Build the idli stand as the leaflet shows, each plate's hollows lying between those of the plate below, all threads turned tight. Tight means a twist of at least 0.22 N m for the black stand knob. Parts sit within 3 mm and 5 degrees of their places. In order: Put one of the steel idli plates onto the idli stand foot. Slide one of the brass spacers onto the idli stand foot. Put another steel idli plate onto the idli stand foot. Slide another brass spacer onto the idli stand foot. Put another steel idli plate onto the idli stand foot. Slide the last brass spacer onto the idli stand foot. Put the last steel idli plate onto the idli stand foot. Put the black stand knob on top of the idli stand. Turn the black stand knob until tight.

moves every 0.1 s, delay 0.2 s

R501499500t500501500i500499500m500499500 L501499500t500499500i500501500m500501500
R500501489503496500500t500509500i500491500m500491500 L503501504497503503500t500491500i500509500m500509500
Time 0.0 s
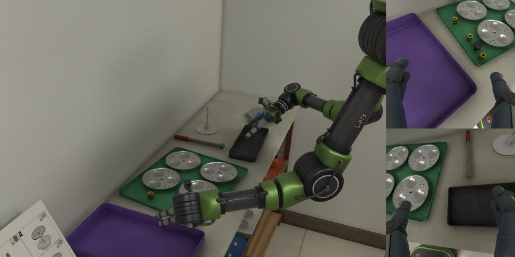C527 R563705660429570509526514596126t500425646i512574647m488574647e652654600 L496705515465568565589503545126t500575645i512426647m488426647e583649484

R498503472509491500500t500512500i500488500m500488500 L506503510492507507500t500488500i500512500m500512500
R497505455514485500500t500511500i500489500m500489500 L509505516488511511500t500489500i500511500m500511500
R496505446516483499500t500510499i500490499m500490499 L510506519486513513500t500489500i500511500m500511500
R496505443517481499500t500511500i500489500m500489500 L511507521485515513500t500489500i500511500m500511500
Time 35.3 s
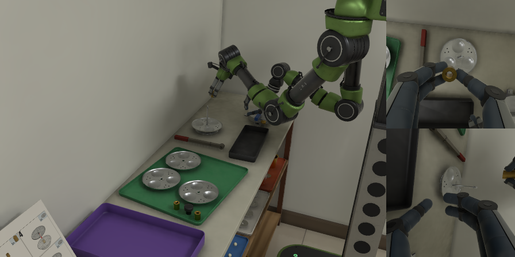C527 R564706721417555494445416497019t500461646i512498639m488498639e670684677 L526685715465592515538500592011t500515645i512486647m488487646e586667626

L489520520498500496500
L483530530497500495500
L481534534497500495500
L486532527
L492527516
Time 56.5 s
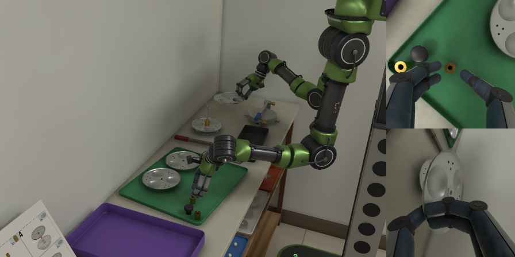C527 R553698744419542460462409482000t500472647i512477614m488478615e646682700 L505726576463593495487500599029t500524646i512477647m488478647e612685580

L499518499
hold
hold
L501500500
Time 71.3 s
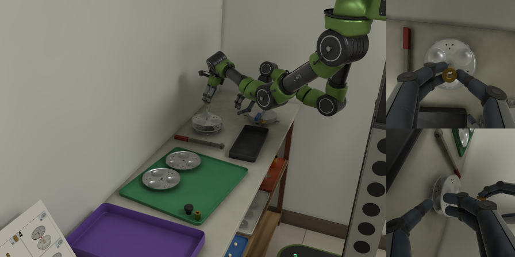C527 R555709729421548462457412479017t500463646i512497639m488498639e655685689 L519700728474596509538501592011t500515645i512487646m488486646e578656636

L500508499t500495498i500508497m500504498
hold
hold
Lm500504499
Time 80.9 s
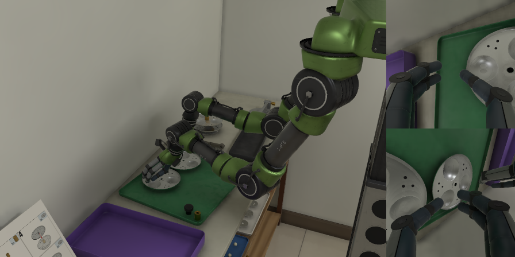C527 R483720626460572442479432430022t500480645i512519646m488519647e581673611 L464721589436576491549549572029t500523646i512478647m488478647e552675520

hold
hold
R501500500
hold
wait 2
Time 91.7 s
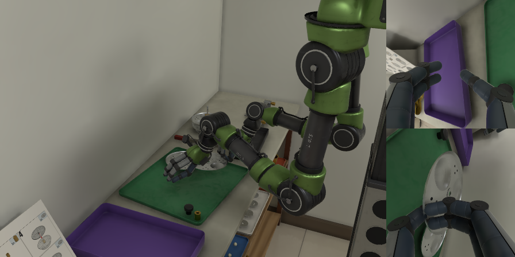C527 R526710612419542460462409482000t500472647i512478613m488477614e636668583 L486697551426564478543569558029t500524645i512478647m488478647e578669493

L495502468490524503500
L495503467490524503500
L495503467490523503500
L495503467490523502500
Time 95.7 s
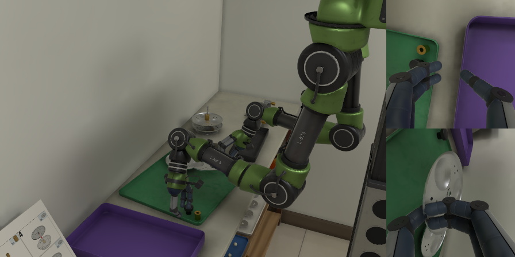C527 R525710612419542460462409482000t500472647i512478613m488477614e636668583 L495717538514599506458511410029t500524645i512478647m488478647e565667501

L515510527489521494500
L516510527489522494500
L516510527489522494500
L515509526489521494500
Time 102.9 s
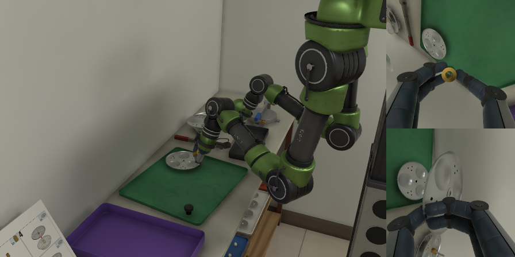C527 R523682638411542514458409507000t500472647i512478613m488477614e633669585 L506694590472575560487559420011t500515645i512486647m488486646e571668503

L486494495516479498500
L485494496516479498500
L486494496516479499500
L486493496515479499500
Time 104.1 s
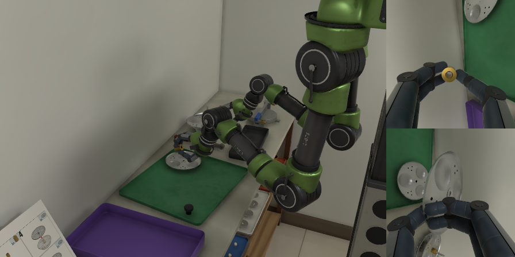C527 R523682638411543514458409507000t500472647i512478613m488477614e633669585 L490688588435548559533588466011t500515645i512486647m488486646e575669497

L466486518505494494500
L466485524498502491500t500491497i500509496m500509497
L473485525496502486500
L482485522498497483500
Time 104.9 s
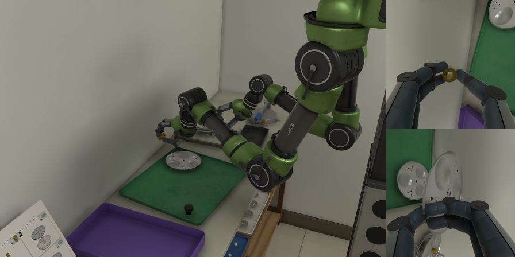C527 R523682638411543514458410507000t500472647i512478613m488477614e633669585 L475681599436558551557580480011t500515645i512487646m488487646e558664514

L500490507506483481500
L500491507506483481500
L500491507506482481500
L501490507506482482500
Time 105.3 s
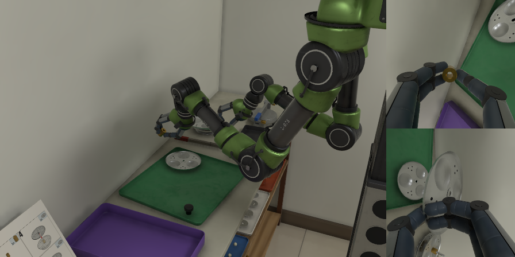C527 R523682638411542514458409507000t500472647i512478613m488477614e634669585 L475679601441569543575566497011t500515645i512487646m488487646e552660520

L501490507506482482500
L501490507506483482500
L500490507506483481500
L500491506506483481500
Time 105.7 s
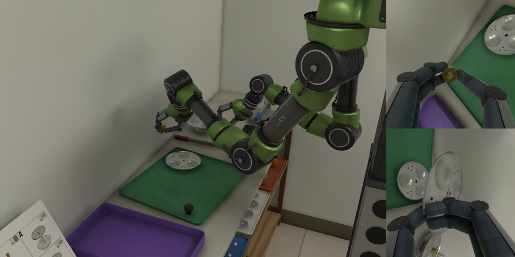C527 R523682638411543514458409507000t500472647i512478613m488477614e634669585 L475676604448578536586549516011t500515645i512487646m488487646e547656524

L500491506506482481500
L500491506506482482500
L500491506506482482500
L500490506506482482500
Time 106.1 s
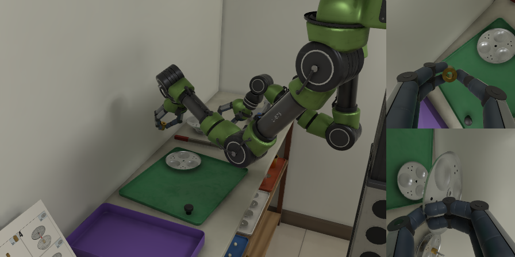C527 R523682638411543514458409507000t500472647i512478613m488477614e634669585 L475674606459586531589529536011t500515645i512487646m488487646e542653527

L500491506506483482500
L500491506506483483500
L500493504505488487500
hold
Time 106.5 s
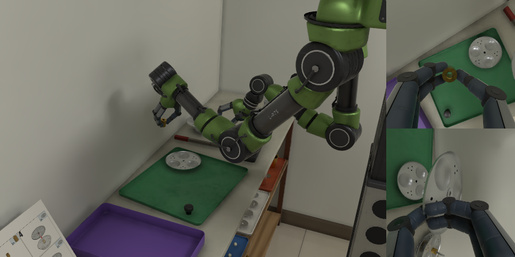C527 R523682638411542514458409507000t500472647i512478613m488477614e634669585 L475671608471591529584509554011t500515645i512487646m488487646e538650528

hold
hold
hold
hold
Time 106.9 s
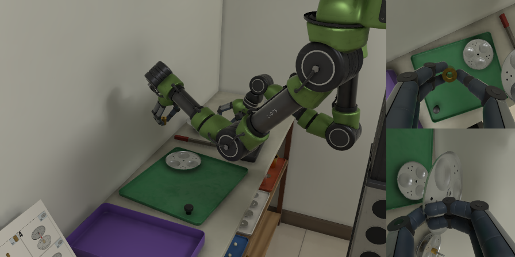C527 R523682638411543514458409507000t500472647i512478613m488477614e634669585 L475670609477593530579500561011t500515645i512487646m488487646e536648529

hold
B500498500
B500493500
B500485500
B500477500
B500469500
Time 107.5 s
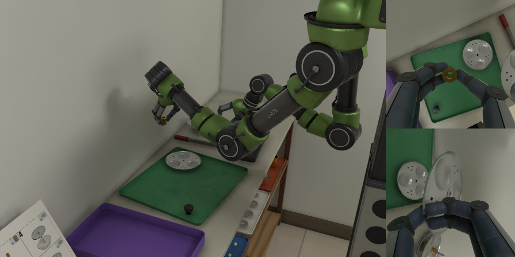C527 R523682639411543514458410507000t500472647i512478613m488477614e634669586 L475670610477593530580500561011t500515645i512487646m488487646e536648530

B500462500
B500455500
B500449500
B499445500
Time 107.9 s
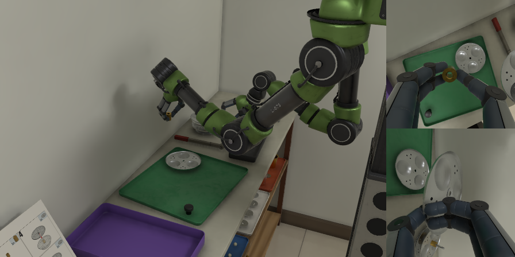C527 R528682650411543514458410507000t500472647i512478613m488477614e639669597 L480670621477593530580500561011t500515645i512487646m488487646e541648541

Li500508497m500509496 B499441500
B500438499
B500435499
B500434500
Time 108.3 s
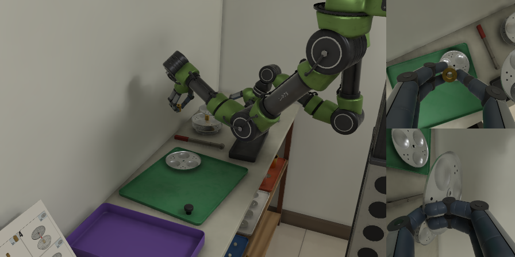C527 R537682671411543514458410507000t500472647i512478613m488477614e648669618 L489670642477593530580500561011t500515645i512487646m488487646e550648562

B500433500
B500434500
L501499499 B499436500
B499439500
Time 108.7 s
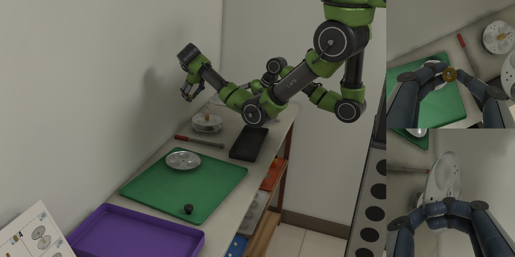C527 R548682698411543514458409507000t500472647i512478613m488477614e658669644 L500670669477593530580500561011t500515645i512487646m488487646e560648588

B500443499
B500448500
B500453500
B500459500
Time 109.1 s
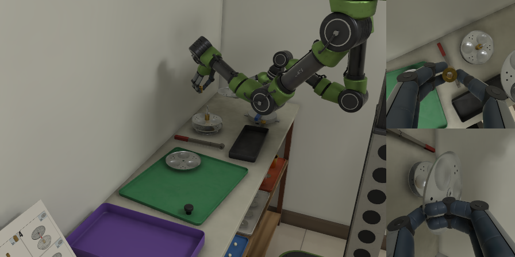C527 R558682722411542514458409507000t500472647i512478613m488477614e669668668 L511670693477593530580500560011t500515645i512487646m488487646e571648612

B500466500
B500473500
B500481500
B500489500
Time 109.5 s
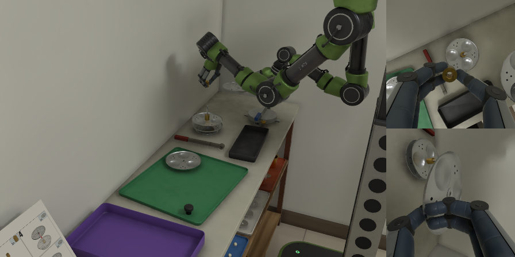C527 R565683738411542514458409507000t500472647i512478613m488477614e676669684 L517670710477593530580500560011t500515645i512487646m488487646e578648628

hold
hold
hold
hold
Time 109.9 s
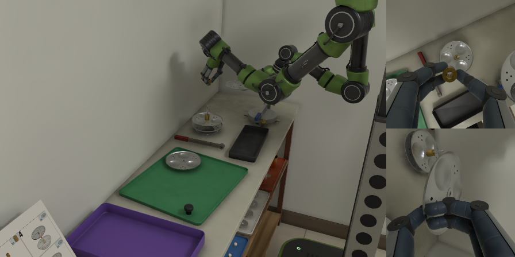C527 R567682743411542514458409507000t500472647i512478613m488477614e678668689 L520670715477593530580500560011t500515645i512487646m488487646e580648633

hold
hold
R501503500e499504501 L501503499e499503500
R501510498e499512501 L501510498e499511500
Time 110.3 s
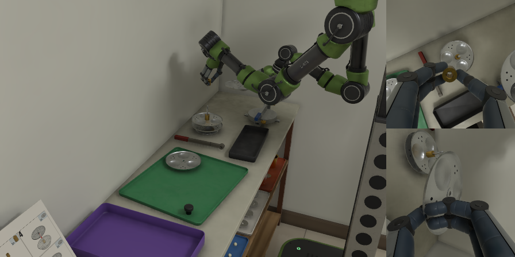C527 R567682743411543515458409507000t500472647i512478613m488477614e678669689 L519670714477593530580500560011t500515645i512487646m488487646e580648633

R501520498e499520501 L500520497e499520500
R501528498e500526500 L500528498e500526500
R500532499e500528500 L501532499i500507498e500528500
R501531499e500528500 L501531500e500528500
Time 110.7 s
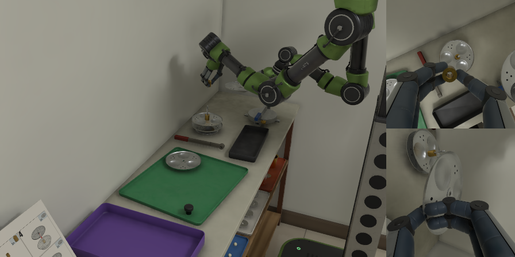C527 R567685743411542514458409507000t500472647i512478613m488477614e678671689 L519673714477593530580500560011t500515645i512487646m488487646e580651633

R501526499e499528501 L502526499e499527501
R501516499e498523502 L501516499e498521501
hold
hold
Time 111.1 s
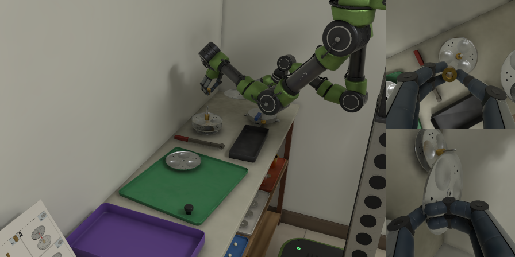C527 R567695743411543514458410507000t500472647i512478613m488477614e678680689 L519683714477593530580500560011t500515645i512486647m488487646e580660633

hold
hold
R494500480
R487500460
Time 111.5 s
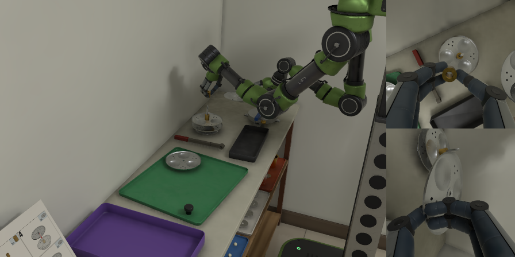C527 R567697743411542515458409507000t500472647i512478613m488477614e678684689 L519685714477593530580500560011t500515645i512486647m488487646e580663633

R481500443
R480499440
R486499455
R493499474
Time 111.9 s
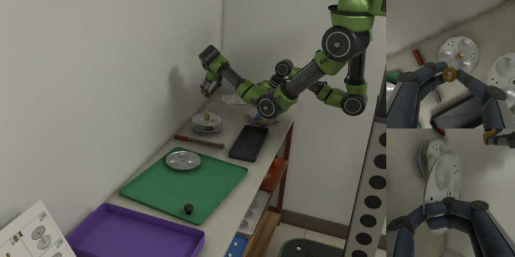C527 R562698732411543515458410507000t500472647i512478613m488477614e680683690 L519685714477593530580500560011t500515645i512487647m488487646e580663633

hold
hold
hold
hold
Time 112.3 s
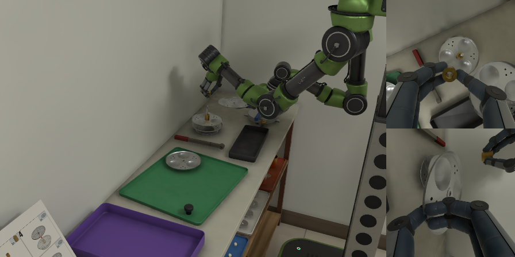C527 R559698723411543515458409507000t500472647i512478613m488477614e681683692 L519685714477593530580500560011t500515645i512487647m488487646e580663633

R481500500
R461500502
R444500503
R439500504
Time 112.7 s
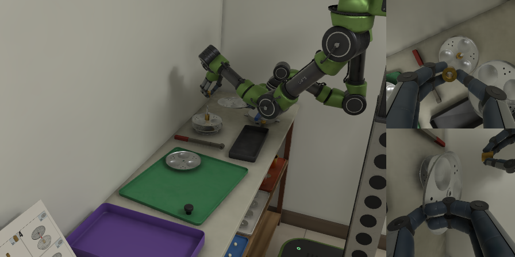C527 R557698723411542515458409507000t500472647i512478613m488477614e680683693 L519685714477593530580500560011t500515645i512486647m488487646e580663633

R438500503
R441499503
R458498502
R477498500
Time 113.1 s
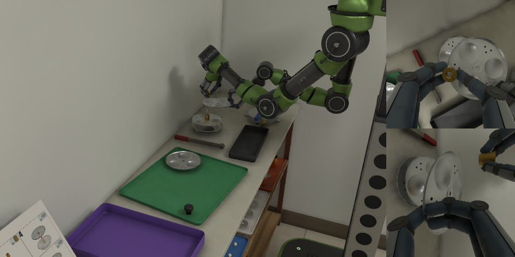C527 R535698726411542515458409507000t500472647i512478613m488477614e658684699 L519685714477593530580500560011t500515645i512486647m488487646e580663633

L502499499
hold
hold
hold
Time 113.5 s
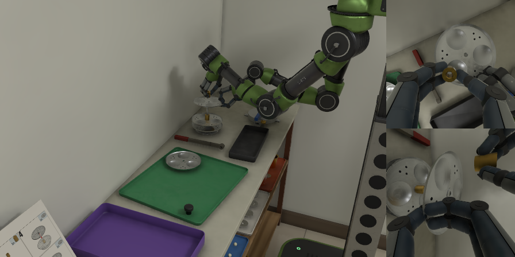C527 R529698726411543515458409507000t500472647i512478613m488477614e652683700 L519685714477593530580500560011t500515645i512486647m488487646e580663633

R498504499504499500500
R496509498507498500500
R496512498507498500500
R498511498505499500500
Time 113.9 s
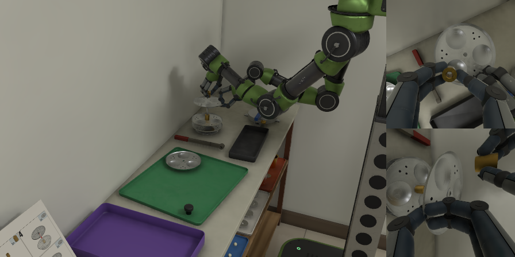C527 R528699726411542515458409505000t500472647i512478613m488477614e652683700 L519685714477593530580500560011t500515645i512487647m488487646e580663633

R500510499
R501510499
R501509499
R501508499
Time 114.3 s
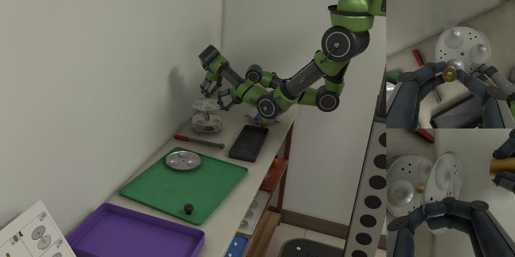C527 R527703726411542516458409500000t500472647i512478613m488477614e652683699 L519685714477593530580500560011t500515645i512486647m488487646e580663633

R501506499
hold
hold
hold
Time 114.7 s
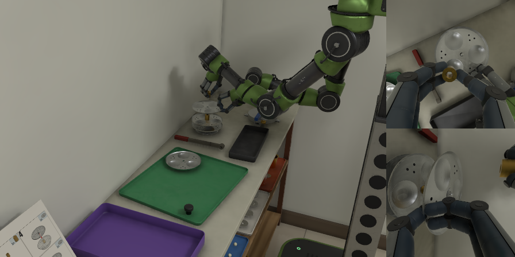C527 R527705726411542516458409500000t500472647i512478613m488477614e653683699 L519685714477593530580500560011t500515645i512486647m488487646e580663633

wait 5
R500510499500500498500
R500521499499500495500
R500525499
R500521499
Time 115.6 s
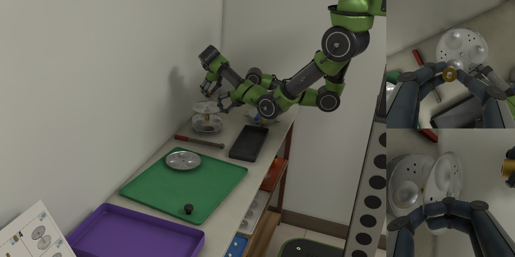C527 R527706726411542516457410500000t500472647i512478613m488477614e653683699 L519685714477593530580500560011t500515645i512486647m488487646e580663633

R501512499
R501505499
hold
hold
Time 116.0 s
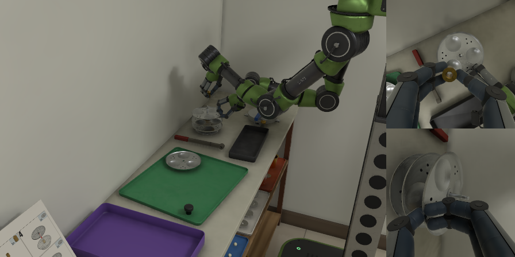C527 R527713726413546515454411501000t500472647i512478612m488477613e652683699 L519685714477593530580500560011t500515645i512486647m488487646e580663633

hold
Rt500489500i500504509m500504509
Rt500478499i500510513m500510513
Rt500478498i500513514m500513514
Rt500484498i500512512m500514513
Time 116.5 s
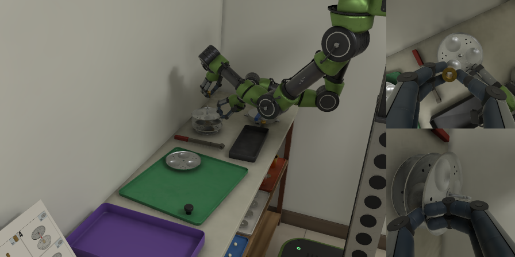C527 R527714726413546515454411501000t500470647i512478614m488477614e652683699 L519685714477593530580500560011t500515645i512486647m488487646e580663633

Rt500500499i500506508m500507509
Rt500510501i500502506
Rt500515501i500501505m500501505
Rt500512500i500502505m500502505
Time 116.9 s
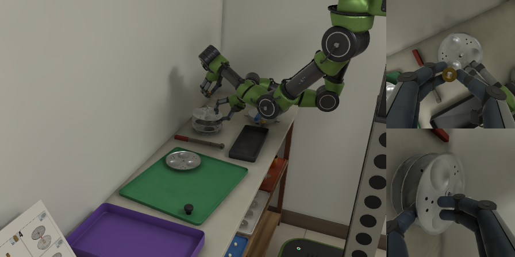C527 R527714726413546515454411501024t500450646i512491630m488491631e652683699 L519685714477593530580500560011t500515645i512486647m488487646e580663633

Ri500504506m500504506
Ri500504505m500504504
hold
hold
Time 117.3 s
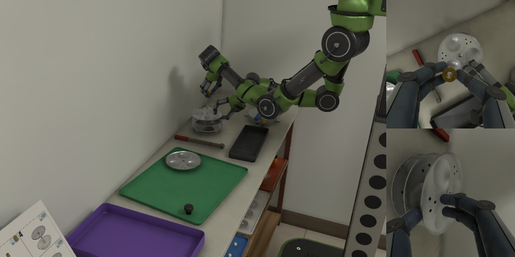C527 R527714726413546515454411501012t500465646i512494636m488494638e652683699 L519685714477593530580500560011t500515645i512487647m488487646e580663633

Rt500498499i500501499m500502499
Rt500497500i500501500
Rt500496500i500501500
hold
hold
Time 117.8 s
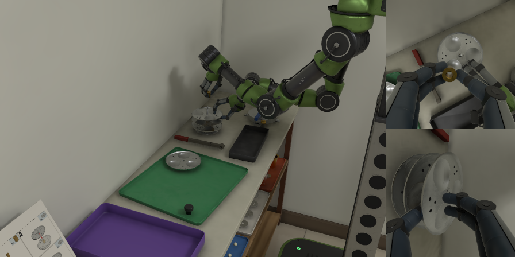C527 R527714726413546515454411501016t500464645i512497639m488497639e652683699 L519685714477593530580500560011t500515645i512486647m488487646e580663633

hold
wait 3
R509499498
R518499497
R525500496
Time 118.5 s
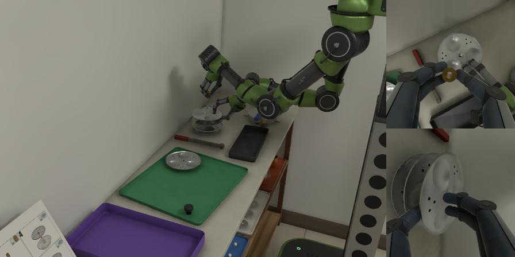C527 R527714726413546515454411501019t500461646i512497639m488497639e652683699 L519685714477593530580500560011t500515645i512487647m488487646e580663633

R529498495
R534497495
R541494495
R549490495
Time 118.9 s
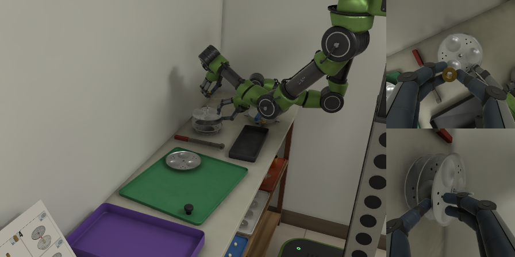C527 R533714725413546515454411501019t500461646i512497639m488497639e658684698 L519685714477593530580500560011t500515645i512486647m488487646e580663633

R552488494
R540489495
R523493497
hold
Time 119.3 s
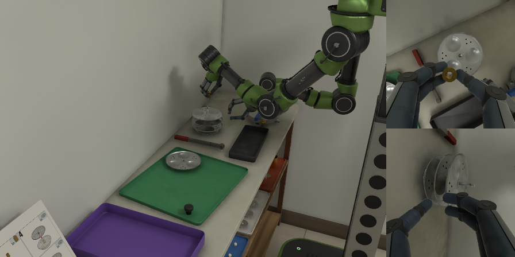C527 R547711723413546515453411501019t500461646i512497639m488497639e671684695 L519685714477593530580500560011t500515645i512486647m488487646e580663633

hold
hold
hold
L501510513498500500500
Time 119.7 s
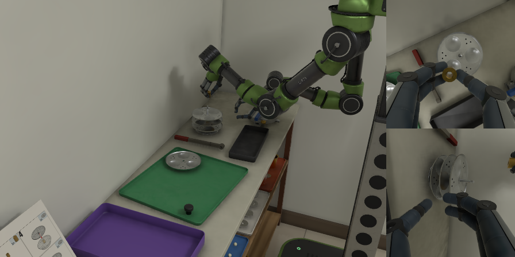C527 R553710722413546515454411501019t500461646i512497639m488497639e676684694 L519685714477593530580500560011t500515645i512486647m488487646e580663633

L501522526497500499500
L500532536496500498500
L500535537496500498500
L500531528497500499500
